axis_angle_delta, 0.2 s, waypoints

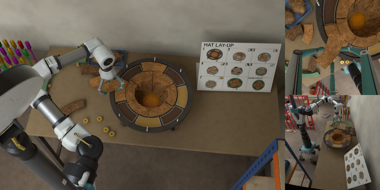R 127 -620 194, 1 0 -100, -61 79 -1, 65, tips 0 -40 199, 33 19 199, -34 19 200. Base. Camera -336 156 1748, 17 -44 -88, -95 -31 -2

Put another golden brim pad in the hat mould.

position: -7.2 3.3 -0.3; rotation: 0.00 0.00 -1.00 8.7; gripper: 5.1; thumb: 0.0 0.4 0.0; index: -0.2 -0.2 0.0; middle: 0.3 -0.4 0.0
base: 0.0 0.0 0.0
